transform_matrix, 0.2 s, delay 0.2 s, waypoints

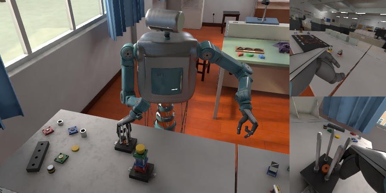R 444 -259 842, 37 -3 -93, -10 -100 0, 10, tips 15 28 125, 16 65 126, 7 42 72. L 515 380 934, 56 -56 -61, -71 -70 0, 11, tips 15 -28 124, 15 -66 125, 6 -44 74. Base. Camera 1424 -62 1770, -83 -5 -55, -4 100 -4
right matrix: 0.922 -0.097 0.374 0.444 -0.091 -0.995 -0.035 -0.259 0.375 -0.002 -0.927 0.842; gripper: 0.010; thumb: 0.015 0.028 0.125; index: 0.016 0.065 0.126; middle: 0.007 0.042 0.072
left matrix: 0.433 -0.709 0.556 0.515 -0.436 -0.705 -0.559 0.380 0.789 0.000 -0.615 0.934; gripper: 0.011; thumb: 0.015 -0.028 0.124; index: 0.015 -0.066 0.125; middle: 0.006 -0.044 0.074
base: 0.000 0.000 0.000

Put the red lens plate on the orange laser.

right matrix: 0.927 -0.001 0.376 0.429 -0.001 -1.000 0.002 -0.259 0.376 -0.002 -0.927 0.852; gripper: 0.012; thumb: 0.015 0.029 0.125; index: 0.015 0.066 0.126; middle: 0.007 0.043 0.074
left matrix: 0.429 -0.717 0.549 0.515 -0.442 -0.697 -0.565 0.379 0.788 0.000 -0.616 0.935; gripper: 0.012; middle: 0.007 -0.044 0.074
